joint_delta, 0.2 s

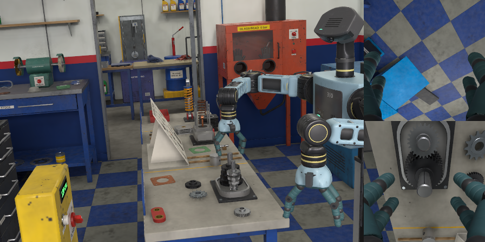R joints 93 56 -92 116 91 -89 65, 429 -197 964, 1 0 -100, 100 -9 1, 73, tips 19 -45 131, 19 44 131, -19 45 131, -19 -45 131. L joints 66 88 -58 97 -90 98 149, 413 491 1001, 0 0 -100, -77 64 0, 110, tips 19 63 131, 19 -63 131, -19 -63 131, -19 63 131. Torso joints 692. Base. Camera 890 1454 1517, -16 -96 -24, -98 18 -7

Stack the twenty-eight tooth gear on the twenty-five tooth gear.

R533440517470542468498501t500500500i500500500m500500500 L500499500499500499499501t500501501i500499500m500500500r500501500 B500500500
